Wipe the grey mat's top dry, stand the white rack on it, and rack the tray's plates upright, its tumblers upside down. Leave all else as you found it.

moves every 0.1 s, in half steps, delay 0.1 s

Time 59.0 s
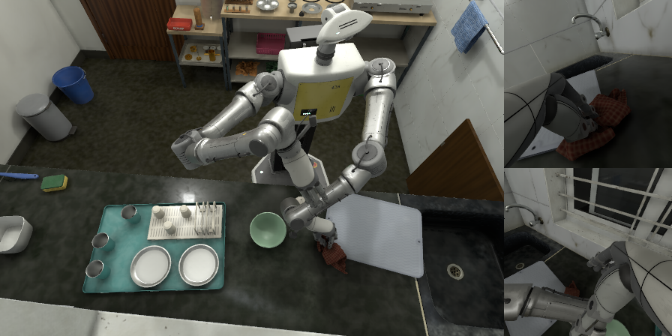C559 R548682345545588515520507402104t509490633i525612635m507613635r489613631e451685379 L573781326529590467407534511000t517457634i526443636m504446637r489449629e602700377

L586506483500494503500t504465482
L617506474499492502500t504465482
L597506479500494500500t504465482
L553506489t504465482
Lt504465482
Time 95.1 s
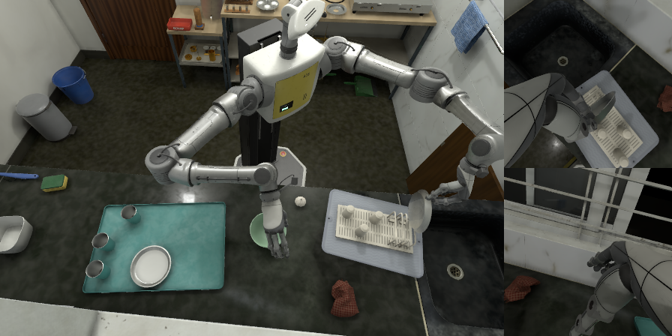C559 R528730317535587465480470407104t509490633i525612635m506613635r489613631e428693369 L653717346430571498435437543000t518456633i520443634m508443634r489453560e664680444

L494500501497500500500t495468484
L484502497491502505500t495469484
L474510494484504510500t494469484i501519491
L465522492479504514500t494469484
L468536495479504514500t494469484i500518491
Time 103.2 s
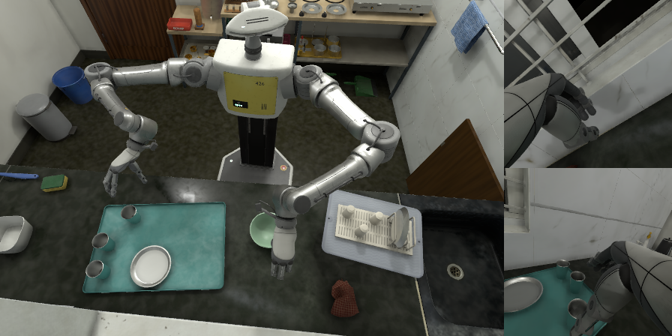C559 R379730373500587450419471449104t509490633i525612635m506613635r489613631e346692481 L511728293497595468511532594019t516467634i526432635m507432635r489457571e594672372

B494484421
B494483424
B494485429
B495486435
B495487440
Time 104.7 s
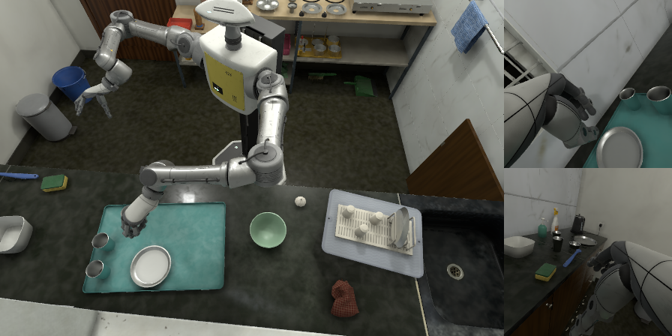C559 R324731461476587457405471495104t509490633i525612635m506613635r489613631e348693571 L401728327482595474555532577019t516467634i526432635m507432635r489457571e511672355

hold
hold
hold
hold
L510518498498496499500
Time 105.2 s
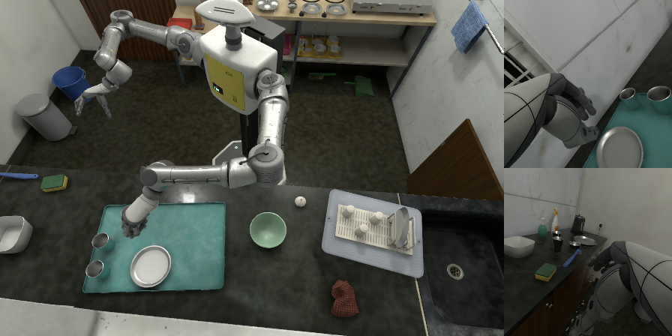C559 R324730461476587457405471495104t509490633i525612635m506613635r489613631e348692571 L401728327481595474555532577019t516467634i526432635m507432635r489457571e512672355

L518540497496492499500
L526566493494490498500
L532580490493486497500
L536590491493486497500
L534584489491486498500
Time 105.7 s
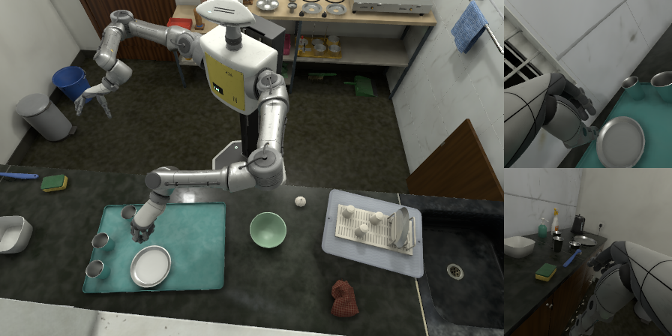C559 R324730461476587457405471495104t509490633i525612635m506613635r489613631e348692571 L406740325485594469550534579019t516467634i526432635m507432635r489457571e511678354

L530570491493488497500
L522550495494490498500
L511526499
hold
hold
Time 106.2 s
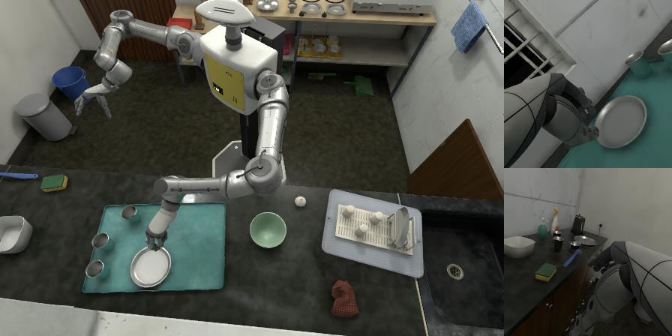C559 R324730461476587457405471495104t509490633i525612635m506613635r489613631e348692571 L412756323490592463544538582019t516467634i526432635m507432635r489457571e510686354

hold
L503498500
hold
L504498498
L505498497
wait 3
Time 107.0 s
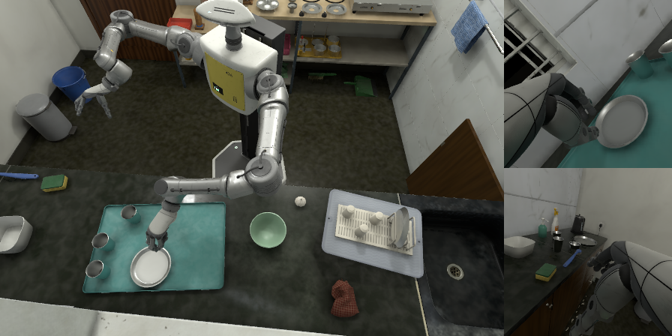C559 R324730461476587457405471495104t509490633i525612635m506613635r489613631e348692571 L412756322490592463544538582019t516467634i526432635m507432635r489457571e510686354

L500514503503504503500
L498532506506508502500
L497554507510510503500
L494564508512514504500
L495564503509512505500
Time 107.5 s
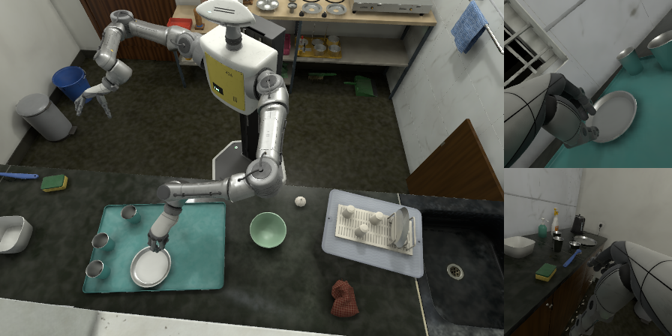C559 R324730461476587457405471495104t509490633i525612635m506613635r489613631e348692571 L411765324487594468548534581019t516467634i526432635m507432635r489457571e511690354

L496556502506508505500
L496546499505504504500
L497534495
L498528493
L498524496
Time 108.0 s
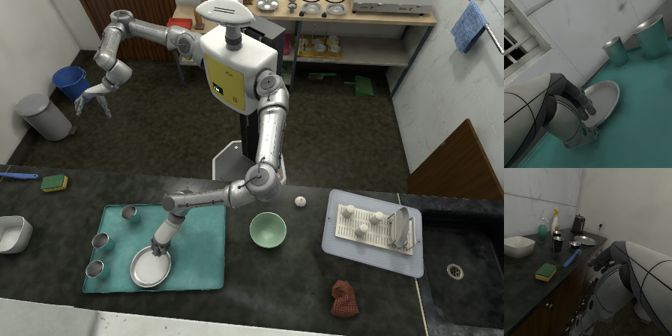C559 R324730461476587457405471495104t509490633i525612635m506613635r489613631e348692571 L409778323483595473551532580019t516467634i526432635m507432635r489457571e510698354

L500514497
L503504500
hold
Lt500501501
Lt500501501m500502500
Lt500497501i500503501m500505500
Lt501496500m500505500
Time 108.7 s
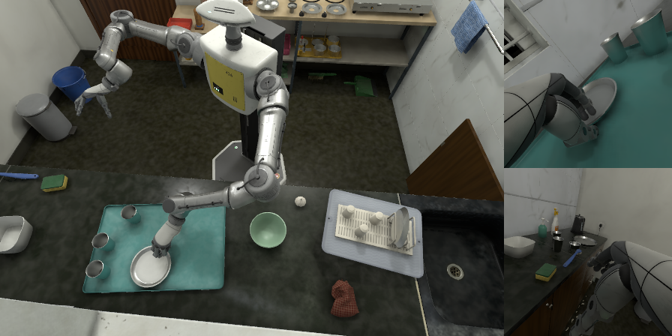C559 R324730461476587457405471495104t509490633i525612635m506613635r489613631e348692571 L408780323483595473551532580017t516465634i526432635m507432635r489457571e509700354

Lt501495500i500505500m500505500
Lt501495500i500507500m500505500
Lt501496500i500506500m500506500
Lt501496500i500506500m500506500
Lt501494498i499504498m499503498
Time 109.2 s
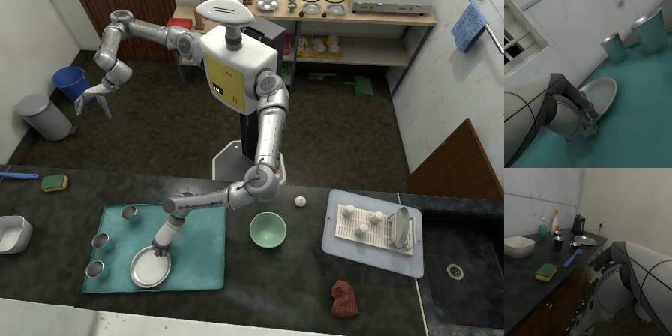C559 R324730460476587457405471495104t509490633i525612635m506613635r489613631e348692571 L408780323483595473551532580003t517459635i526439636m507440636r489457571e509700354

Lt502480492i497510496m499509495r500499498
Lt504467484i496515493m498515491r500500497
L501494498t504464481i496517492m498517490r500500497
L498478496504500498500t504464481m499518490r500500497
L495456491508500494500t504465481i497517492m500516491r500500497
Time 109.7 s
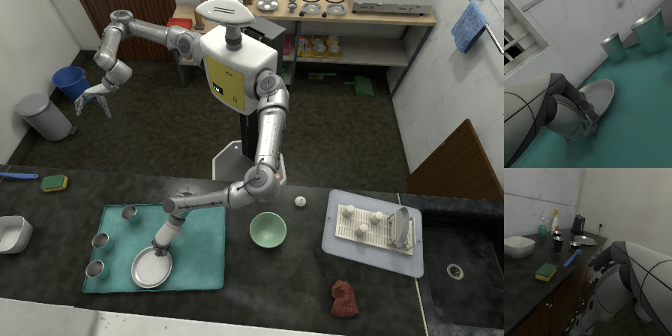C559 R324730461476587457405471495104t509490633i525612635m506613635r489613631e348692571 L408780323482595473551532580000t517457634i524442635m506442635r489457568e509700354

L491430482513500490500t504465481r500500497
L489410478516500490500t504465482r500499497
L486396479520500488500t503466482i499518491r500499497
L486392479521500486500t503467483i498520491r500499497
L488392477524500486500t502468483i496519491r500499497
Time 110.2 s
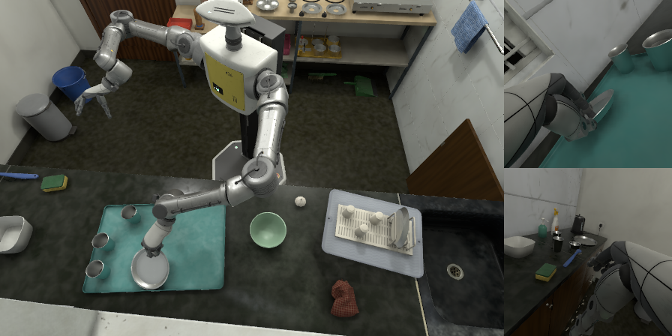C559 R324730460476587457405471495104t509490633i525612635m506613635r489613631e348692571 L406762319490598484553519583000t518455633i526441635m504444634r489456563e507687354

L489392478525500485500t502467482i491514493m502518489
L492392481527500483500t502466482r500499499
L500394482528498484500t502467482i491515493r500499499
L520404478530492491500t502468483i492519491
L545414477530484498500t502469484
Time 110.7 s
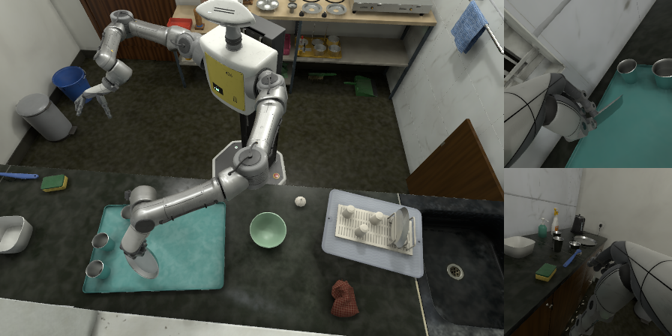C559 R324730461476587457405471495104t509490633i525612635m506613635r489613631e348692571 L404735314504600507553492584000t518454633i528441635m505442635r489454560e500676356

L569432476527478504500t502469484
L580446475526476509500t502468483
L588458474525474510500t502468483
L589462477524472512500t502468483i490518491
L587462478523472513500t502468484
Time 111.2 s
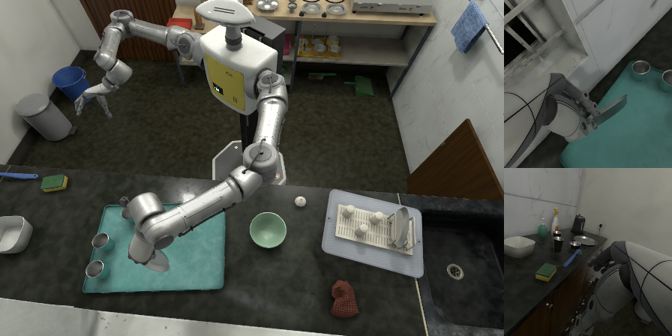C559 R324730461476587457405471495104t509490633i525612635m506613635r489613631e349692571 L420718309496595532538472588000t518455633i531443635m505442635r489454560e509672355

L587462478524472512500t502468483i491520490
L587460478524472512500t502468484i495521490m500516490
L587462478524472512500t502468484
L586462480524474512500t502468483
L586462480524474512500t502468484
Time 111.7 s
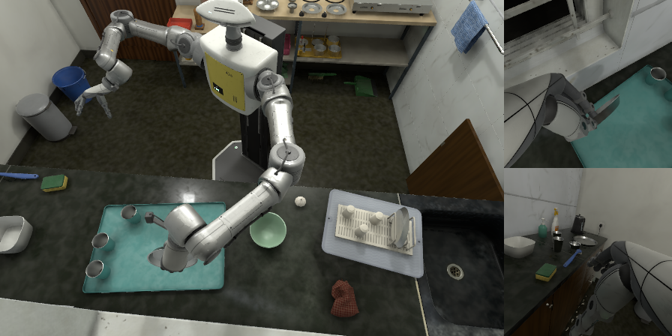C559 R324730460476587457405471495104t509490633i525612635m506613635r489613631e349692571 L441708303475585547519457588000t518455633i526441636m506443635r489454560e527671355

L585464481522474510500t501469484
L581466483521476509500t501469484
L564470488516480508500t501469484
L546478491512484507500t501469484m499515491
L524488496507492503500t501469484
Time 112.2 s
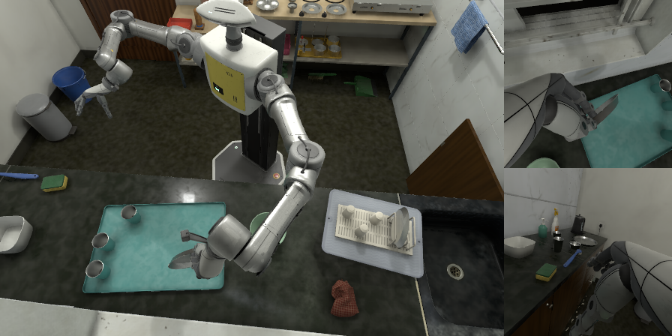C559 R324730460476587457405471495104t509490633i525612635m506613635r489613631e348692571 L461699299456572554505442581000t518455633i525441636m506444634r489454560e540671357

Lt501469484m498514492
L500498503t501468484m496513493
Lt501468483
Lt501469484m497514492
Lt500469483m502517489
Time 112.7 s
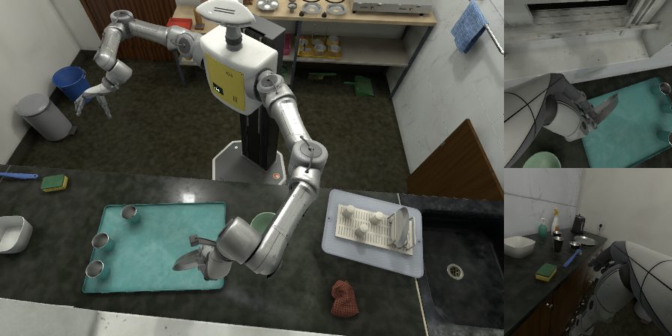C559 R324730460476587457405471495104t509490633i525612635m506613635r489613631e348692571 L463698298453569555503439580000t518455633i525441636m503444635r489454560e541671357

L501498506t500469484m503517489
Lt500469484m501516490
Lt500469484m500514492
L502496504t499469484
Lt499469484
